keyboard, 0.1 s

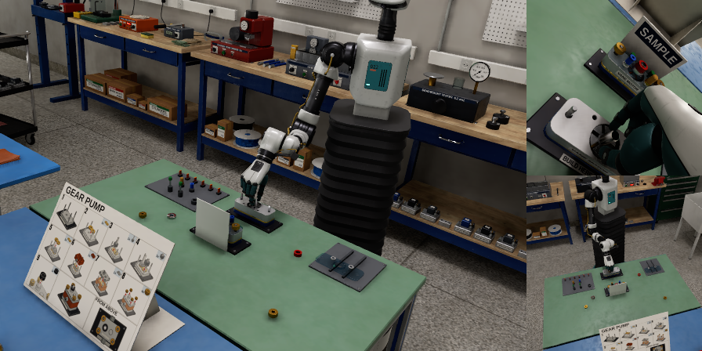R 50 828 1554, 0 100 1, -55 1 -84, 11, tips 15 28 124, 15 66 126, 6 43 73, -10 40 66, -21 39 59. Base. Camera 905, 4 43 90, 100 -9 0

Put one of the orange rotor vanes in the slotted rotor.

> r13 x8 thumb 1 6 -1 index 1 -5 -1 middle -1 0 -1 ring 0 0 -2 little 0 0 -1
